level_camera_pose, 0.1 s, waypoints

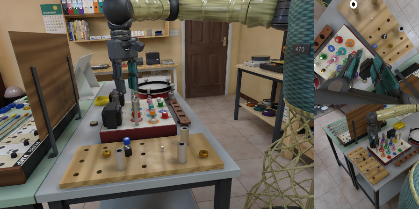R -109 149 630, 1 100 1, -80 1 -60, 34. Base. Camera 361, -2 33 94, 100 6 0
R473537408501600501420501440034 B500500500

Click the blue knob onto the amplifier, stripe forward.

R469549397500600501411501455034
